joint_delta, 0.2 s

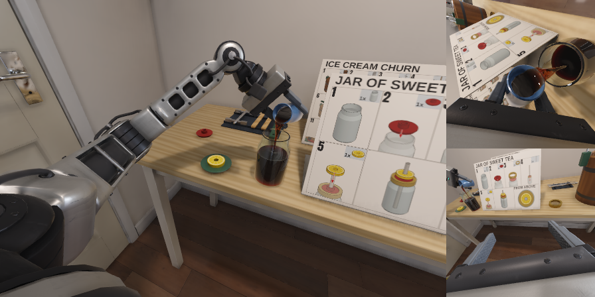R joints -30 42 79 138 -70 80 -20, 291 -357 173, 79 47 -39, 52 -85 3, 110. L joints 67 47 -38 93 -89 75 -121, 555 182 168, 44 -65 -62, -17 62 -77, 49. Torso joints 237. Base. Head 38 33. Camera 110 55 351, 66 52 -54, 62 -79 0

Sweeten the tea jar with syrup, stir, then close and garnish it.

L500501500510496498436494
